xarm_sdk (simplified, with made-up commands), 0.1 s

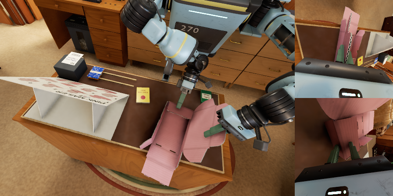R 493 -21 79, 63 -11 -77, 76 -13 64, 32. L 653 80 166, 19 -49 -85, -16 -87 47, 3. Base. Camera 894 -115 625, -58 -9 -81, -25 97 7
right.set_servo_cartesian([493.3, -21.0, 78.5, 140.2, 0.0, 80.5])
right.set_gripper_position(244)
left.set_servo_cartesian([652.9, 80.3, 165.6, 151.0, -14.2, -2.4])
left.set_gripper_position(20)
base.move(0.0, 0.0, 0.0)

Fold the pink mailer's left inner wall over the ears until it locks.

right.set_servo_cartesian([491.5, -20.6, 61.3, 140.6, 0.1, 80.5])
right.set_gripper_position(227)
left.set_servo_cartesian([650.4, 79.6, 155.8, 152.3, -13.6, -3.8])
left.set_gripper_position(4)
base.move(0.0, 0.2, 0.0)
